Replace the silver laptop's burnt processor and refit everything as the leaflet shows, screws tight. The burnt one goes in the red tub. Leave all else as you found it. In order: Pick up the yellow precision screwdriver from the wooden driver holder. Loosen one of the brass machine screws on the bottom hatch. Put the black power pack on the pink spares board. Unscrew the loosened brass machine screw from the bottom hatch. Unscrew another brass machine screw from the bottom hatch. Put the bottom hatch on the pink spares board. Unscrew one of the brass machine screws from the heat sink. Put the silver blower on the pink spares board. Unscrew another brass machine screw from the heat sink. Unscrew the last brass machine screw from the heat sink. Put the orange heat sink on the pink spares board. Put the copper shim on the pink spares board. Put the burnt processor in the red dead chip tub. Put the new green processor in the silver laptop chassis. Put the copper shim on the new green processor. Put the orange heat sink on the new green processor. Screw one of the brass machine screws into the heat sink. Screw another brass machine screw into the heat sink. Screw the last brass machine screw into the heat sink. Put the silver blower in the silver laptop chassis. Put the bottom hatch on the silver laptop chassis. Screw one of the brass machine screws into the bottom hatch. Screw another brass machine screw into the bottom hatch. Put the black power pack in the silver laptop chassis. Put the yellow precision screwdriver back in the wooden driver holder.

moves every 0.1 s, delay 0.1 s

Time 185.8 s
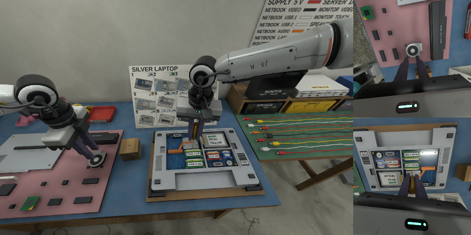C545 R519603327500600500403500523017e582508297 L425608314500600500494500600026e372532261 E500545

R500500500500558500500
R500500501500558500500
R499501501500558499500e487485495
R500502501500554499500
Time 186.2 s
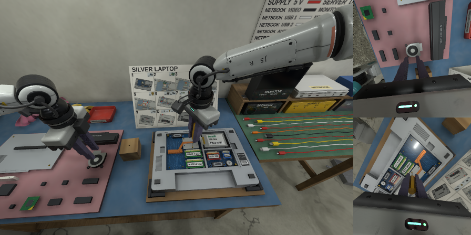C545 R518603327500600500456500590017e579503296 L425608314500600500494500600026e372532261 E500545

R500503500500534500500
R500504500500508500500
R500505500500477500500
R500505500500453500500
